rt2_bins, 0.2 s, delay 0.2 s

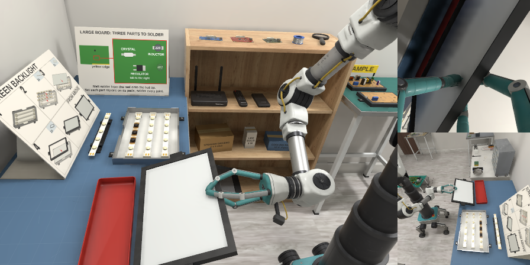R 517 -87 96, 99 -13 1, -1 0 100, 0, tips 0 -10 197, 4 0 198, -4 1 198. Base. Camera 689 381 618, -23 -79 -56, -97 24 5

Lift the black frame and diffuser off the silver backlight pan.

0 127 128 116 131 150 129 222 128 128 128 128 128 128 128 128 128 128 128 128
